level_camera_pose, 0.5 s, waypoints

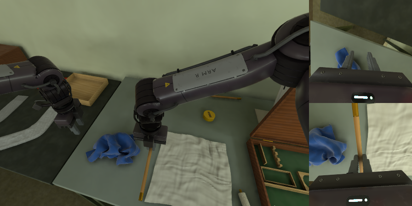R -12 524 272, 0 100 0, 98 0 -18, 11. L -321 519 357, 0 100 0, 0 0 100, 36. Base. Head 0 46. Camera 620, 0 72 69, 100 0 0
R497631318500600500598500482011 L420630339500600500500500600036 B500500500 E500500

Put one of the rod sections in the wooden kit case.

R500615298500600500592500539008 E499500
